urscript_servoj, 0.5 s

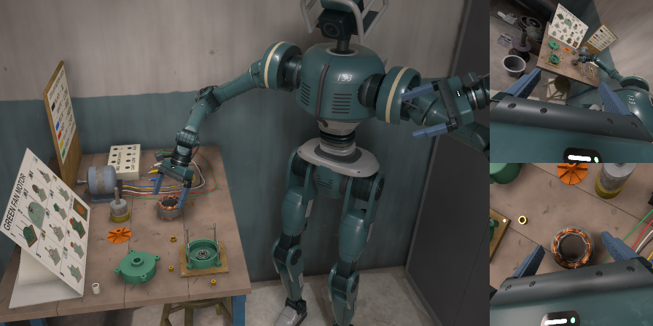R joints 22 57 -35 103 -139 65 37, 504 -353 65, 49 -3 -87, -5 -100 1, 110. L joints 14 75 37 107 -47 90 -2, 346 343 506, 39 -81 -43, -72 -56 40, 110. Torso joints 495. Base. Camera 1396 634 973, -69 -51 -51, -60 80 0
servoj([0.3836, 0.9867, -0.6053, 1.8059, -2.4339, 1.1375, 0.6424]) # right
rq_move(1) # right
servoj([0.2389, 1.3065, 0.6476, 1.8651, -0.8205, 1.5733, -0.0356]) # left
rq_move(0) # left
set_torso([0.495])
set_base([0.000, 0.000, 0.0000])

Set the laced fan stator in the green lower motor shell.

servoj([0.3473, 0.9635, -0.6195, 1.7670, -2.4694, 1.0752, 0.6460]) # right
rq_move(20) # right
set_base([0.000, 0.000, -0.0002])
